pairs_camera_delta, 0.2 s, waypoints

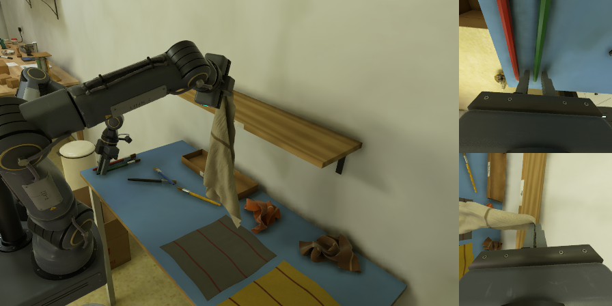R -6 -156 843, 33 4 94, 24 -97 -4, 2. L -533 73 1410, -32 92 23, 66 39 -64, 24. Base. Camera 784, 6 -88 -48

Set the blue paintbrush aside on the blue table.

R: position x=+0 y=+0 z=+0 rotation rx=+0.1 ry=+0.0 rz=+0.0 grip=-2 | L: position x=+0 y=-1 z=-1 rotation rx=+0.1 ry=+0.1 rz=-0.1 grip=+1 | base forward=+0 left=+0 turn_left=+0.0
